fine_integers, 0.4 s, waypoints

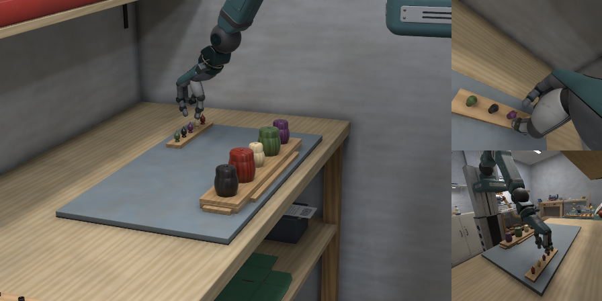R 704 -217 79, 0 0 -100, 94 -34 0, 14, tips 15 26 124, 16 67 125, 6 43 75. Base. Camera -90 1494 623, 36 -88 -33, -93 -37 -2
70392,-21725,7864,-25677,-18062,63,1388,1546,2641,12389,1557,6732,12490,632,4326,7462,0,0,0

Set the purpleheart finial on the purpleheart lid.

70905,-21943,7598,-25741,-18079,25,1374,1562,2615,12392,1547,6755,12489,664,4346,7398,-16,0,5
